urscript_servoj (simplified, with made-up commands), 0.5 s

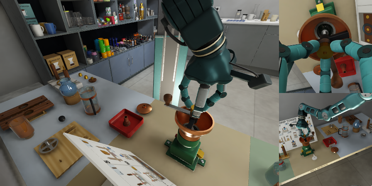R joints 3 45 46 39 -102 77, 591 37 214, 0 0 -100, 25 -97 0, 22, tips 0 -20 151, 16 9 151, -17 10 151. Torso joints 836. Base. Camera 873 -66 447, -81 -15 -56, -16 99 -3
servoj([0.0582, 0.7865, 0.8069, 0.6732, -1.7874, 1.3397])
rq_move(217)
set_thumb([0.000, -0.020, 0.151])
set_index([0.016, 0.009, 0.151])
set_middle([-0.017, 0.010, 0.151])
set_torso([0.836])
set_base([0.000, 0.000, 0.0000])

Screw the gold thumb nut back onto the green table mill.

servoj([0.0215, 0.5034, 1.3381, 0.4670, -1.3206, 2.3993])
rq_move(243)
set_thumb([0.000, -0.006, 0.144])
set_index([-0.004, -0.002, 0.139])
set_middle([0.004, -0.002, 0.138])
set_base([0.000, 0.000, -0.0004])
